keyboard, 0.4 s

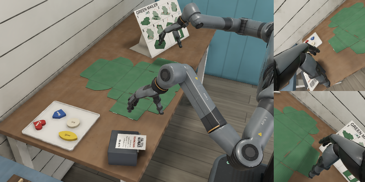R 192 752 1448, 4 100 -3, -90 5 43, 96, tips 17 -13 122, 29 106 123, 6 107 125, -18 107 121. L 44 740 873, 5 100 -2, 91 -6 -40, 96, tips 17 13 122, 29 -106 123, 6 -107 125, -18 -107 121. Base. Camera 1682, 0 60 80, 100 -1 0

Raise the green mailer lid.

R> a20 f36 w12 k1 e2 l2 L> a41 f37 w71 k1 l2
